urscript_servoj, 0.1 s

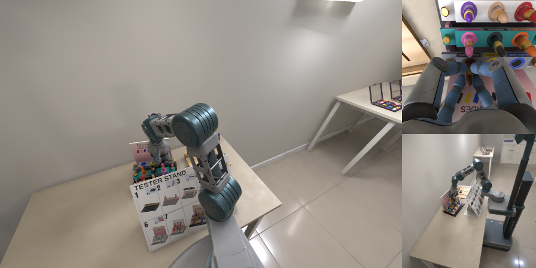R joints 15 -40 15 111 12 41 -15, 616 83 141, 26 -5 -96, 82 53 19, 17, tips 0 -18 157, 17 0 157, 0 18 157, -18 0 157. Torso joints 575. Base. Camera 18 126 759, 70 -33 -63, -43 -90 0
servoj([0.2540, -0.6951, 0.2621, 1.9330, 0.2071, 0.7176, -0.2681])
rq_move(228)
set_thumb([0.000, -0.018, 0.157])
set_index([0.017, 0.000, 0.157])
set_middle([0.000, 0.018, 0.157])
set_ring([-0.018, 0.000, 0.157])
set_torso([0.575])
set_base([0.000, 0.000, 0.0000])

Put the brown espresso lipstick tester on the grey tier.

servoj([0.2533, -0.6883, 0.2132, 1.9072, 0.2197, 0.7888, -0.2940])
rq_move(227)
set_thumb([0.000, -0.019, 0.156])
set_index([0.019, 0.000, 0.157])
